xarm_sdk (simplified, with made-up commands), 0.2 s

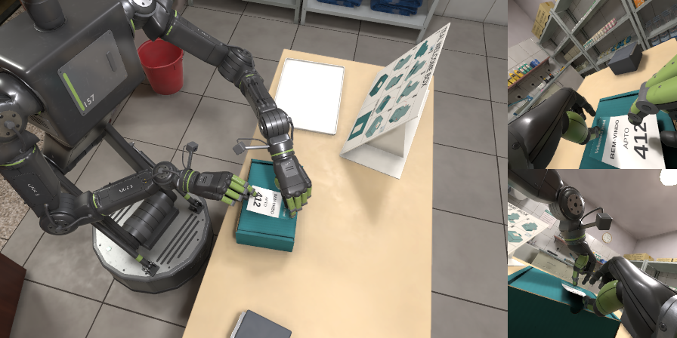R 495 21 906, 80 25 -54, 55 3 83, 13, tips 15 27 124, 15 67 125, 6 43 74, -10 40 66, -21 40 59. L 603 43 895, 25 -21 -95, -73 60 -32, 10, tips 11 -29 125, 16 -65 125, 6 -43 74, -10 -40 66, -22 -39 60. Base. Camera 748 -392 1759, -28 48 -83, 86 50 0
right.set_servo_cartesian([494.9, 20.6, 906.4, 123.1, -6.8, 103.2])
right.set_gripper_position(119)
right.move_thumb(14.6, 26.7, 123.9)
right.move_index(15.4, 67.0, 125.2)
right.move_middle(5.9, 43.3, 74.1)
right.move_ring(-10.1, 40.0, 66.1)
right.move_little(-21.2, 39.6, 59.3)
left.set_servo_cartesian([603.5, 42.7, 894.9, -161.2, -0.1, -129.6])
left.set_gripper_position(88)
left.move_thumb(11.4, -29.1, 124.9)
left.move_index(15.6, -64.8, 125.5)
left.move_middle(6.4, -43.3, 74.2)
left.move_ring(-10.0, -40.0, 66.1)
left.move_little(-21.7, -39.2, 59.7)
base.move(0.0, 0.0, 0.0)

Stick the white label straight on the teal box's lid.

right.set_servo_cartesian([496.5, 20.9, 905.4, 123.3, -6.8, 103.2])
right.set_gripper_position(117)
right.move_thumb(14.2, 27.1, 123.8)
right.move_index(15.3, 66.7, 125.1)
right.move_middle(5.7, 43.5, 74.4)
right.move_ring(-10.3, 40.7, 65.4)
right.move_little(-20.9, 39.6, 59.3)
left.set_servo_cartesian([602.8, 45.7, 880.1, -161.9, -0.2, -129.5])
left.set_gripper_position(222)
left.move_thumb(10.9, -14.1, 125.9)
left.move_index(15.5, -65.0, 125.5)
left.move_middle(6.3, -43.3, 74.3)
left.move_ring(-10.0, -40.0, 66.2)
left.move_little(-21.5, -39.2, 59.7)
base.move(-0.1, -0.2, 0.0)
